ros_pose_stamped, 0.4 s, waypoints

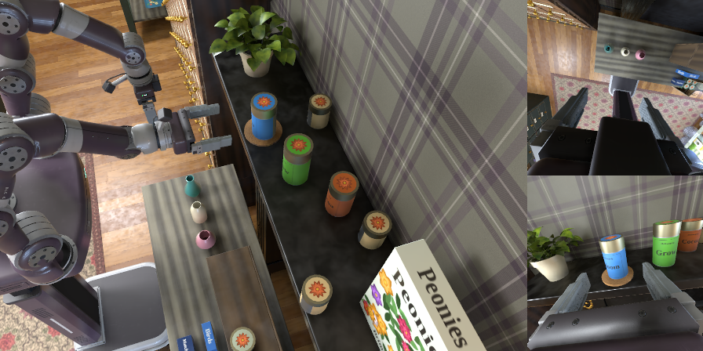R 557 -51 1417, 99 4 -11, 4 -100 -1, 94. L 394 189 1271, 0 0 -100, 0 -100 0, 94. Camera 461 -718 2215, 16 52 -84, 96 -30 0
right_pose: {position: {x: 0.5574, y: -0.0512, z: 1.4173}, orientation: {x: -0.746, y: -0.012, z: -0.665, w: 0.015}}
right_gripper: {position: 0.0940}
left_pose: {position: {x: 0.3939, y: 0.1890, z: 1.2712}, orientation: {x: 1.000, y: 0.000, z: -0.002, w: 0.000}}
left_gripper: {position: 0.0940}

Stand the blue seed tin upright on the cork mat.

right_pose: {position: {x: 0.5562, y: -0.0516, z: 1.4180}, orientation: {x: -0.749, y: -0.011, z: -0.662, w: 0.014}}
left_pose: {position: {x: 0.3947, y: 0.1891, z: 1.2710}, orientation: {x: 1.000, y: 0.000, z: -0.001, w: 0.000}}
